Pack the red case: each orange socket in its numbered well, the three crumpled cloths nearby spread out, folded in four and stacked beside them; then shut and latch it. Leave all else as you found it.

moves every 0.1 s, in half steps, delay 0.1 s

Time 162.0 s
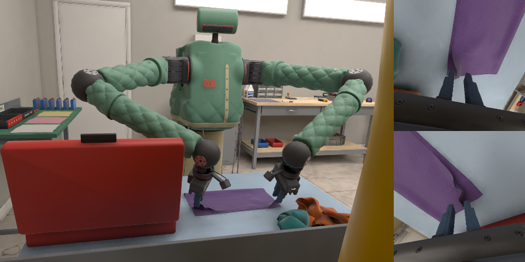C513 R507616485492593535467531411020e404520518 L580616499491591540481459589020e665509559

R504460496488486495500 L506458497486500497500
R506456501485480493500 L506454505482500496500e513468511
R510450503481476490500 L505452508478500496500e515462513
R512454505481476490500 L503454508478500496500e511468511
R512460505485478491500 L505460507482500496500e511478511
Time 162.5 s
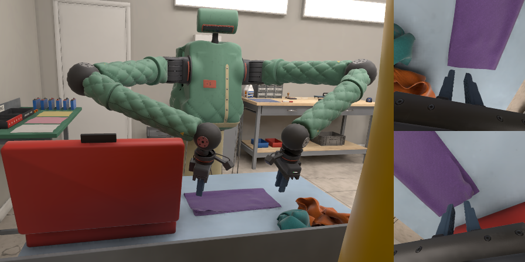C513 R508605484494598519486518403020e399513520 L581605499495597523479476595020e670498563

R508470503489484493500 L503472506488500497500e504488504
R504480500492492495500 L504480502492500499500e496494498
R502490502496496498500 L502490502496500500500
hold
hold
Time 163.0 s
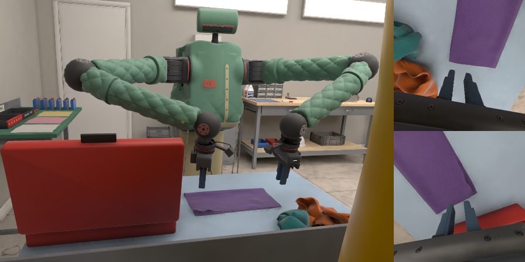C513 R509601484497599513495513401020e397512522 L581601500496598517479483596020e672494565

hold
R506496505500496500521 L501498506498498500521
R512496505500492500500 L499498510498494500500
R520496506500488498500 L499498514498488500500
R527496508498484496500 L496498520496482500500
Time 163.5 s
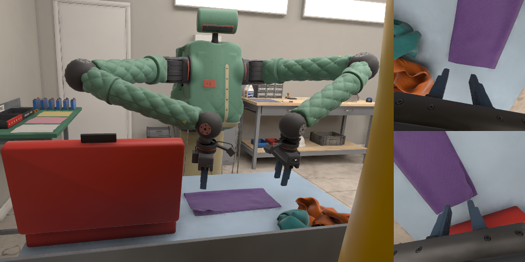C513 R512601485497599513501513401041e399512521 L581601501495599516474484595041e673494566

R535496509498478496500 L494498526496476500500
R541496512498472496500 L493496530494472499500
R547496512499468494500e544504478 L493496530494468499500
R547496512499468494500 L493498532494466499500e504496504
R547494512499468494500 L493498534494468497500
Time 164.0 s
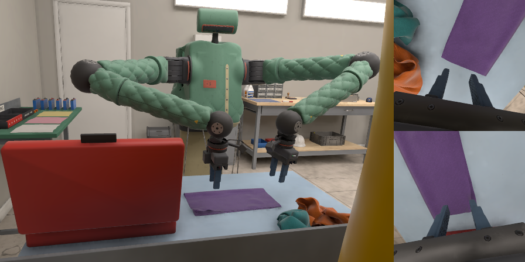C513 R524600488499599511530511405041e406512517 L579601509493599508447489584041e676492570

R547496512499468494500 L491498533492468497500
R547496510499468494500 L491498533492468499500
R547496512499468494500 L491496531494468499500
R547496512499468494500 L493498534494466499500
R547496512497468494500 L493498534494466499500e502500502
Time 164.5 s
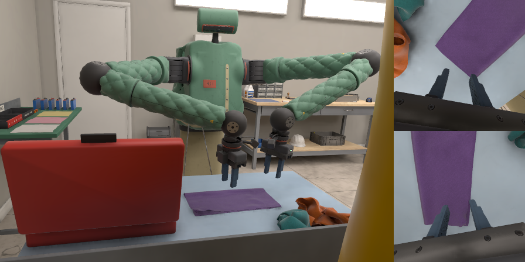C513 R536600490501599510555508417041e415514513 L577601517493600500425495566041e679490573

R547496512497468492500 L493498534494468499500e500498500
R547494512499466492500 L491496531494468497500
R545496512499468494500 L491498531494468497500
R547498512498468496500e550506484 L491500529494468499500
R545502512498468496500 L494502526494468499500
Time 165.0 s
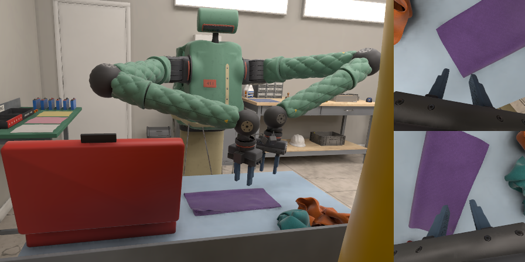C513 R548600493504599509579503438041e425515509 L575601525496600492408499540041e680489574

R543504512500468496500 L494506522496472500500
R541508512500466498500 L494508518498474502500e497514494
R541512512500466500500 L495512514498476502500
R541516514502466500500 L495514508498476502500
R539518513502468500500 L495516506498478502500
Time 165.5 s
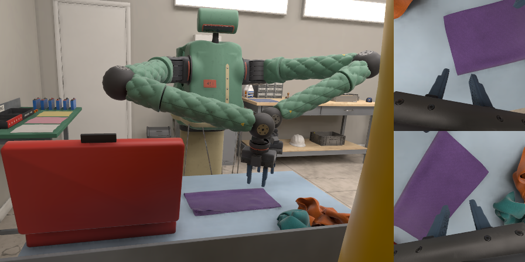C513 R561604496501599512595502469041e437517507 L573605528497599489401499514041e681493574

R539518511502466502500 L495516506498478502500
R539518511502466502500e563514491 L495516508498478502500
R537516511502468502500 L497516506498478502500
R537516513502468502500 L497514506498478502500
R537516511502468500500 L495516508500478504500e498522496
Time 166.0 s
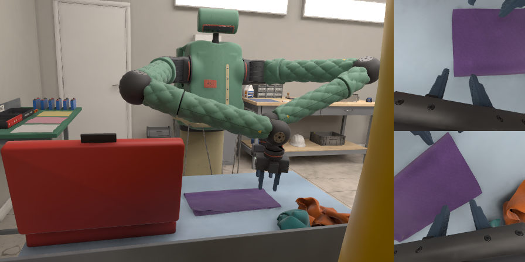C513 R571609498496599513600505497041e452520505 L573609529498599487400497495041e681499573

R535516511500468500500 L493514505498480502500
R527512508500472500500 L496512504498482502500
R521510508500480502500 L496508504500486502500
R516506505500486500500 L496506504500490500500
R508502505500492500500 L498502504498494500500
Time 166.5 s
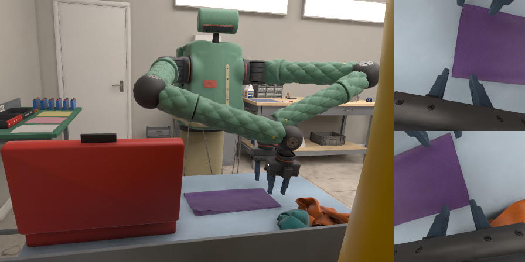C513 R579613500492599513598506519041e462523504 L573613530498599486402495480041e681502573

R502498504500496500500
L498498502
hold
R498498500
hold
hold
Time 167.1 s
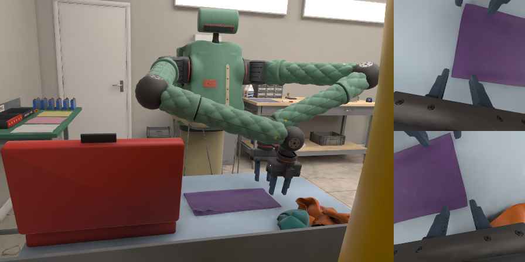C513 R579613500492599513598506521041e463523504 L573613530498599485402495479041e681503573

R496496502 L496498502
R494496499 L494498501
hold
hold
hold
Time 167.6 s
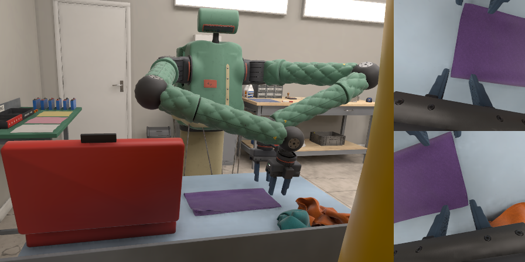C513 R579613500492599513598506521041e462523504 L572613530498599485402495479041e681503573

R498504502 L498502502
R498510502 L496508502
R498520502e516516501 L496518504
R498526500 L494528503502498500500
R498530500 L494532503e489524487
R496530502 L496528504e487518487
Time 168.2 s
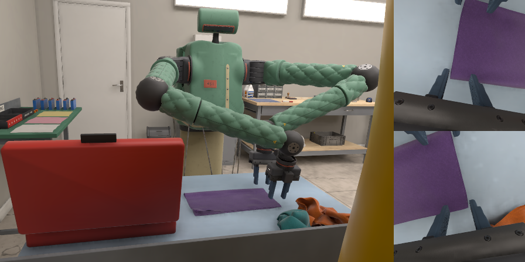C513 R579618500492599513598506521041e464526505 L571619530498599486403495478041e679507571

R496524504 L496522504
R498516502 L498516504
R500508502 L498508502
R498506502 L498506502
hold
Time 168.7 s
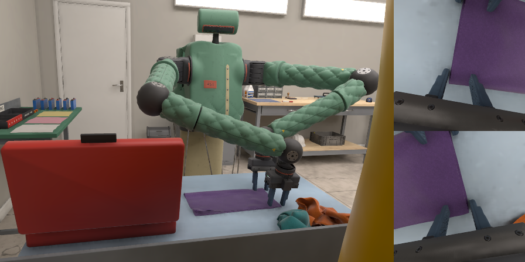C513 R579624500492599512598506521041e464528505 L571624531498599486402495478041e678509570

R498502502
hold
hold
R498502502500500500460 L498500502500500500460
hold
hold
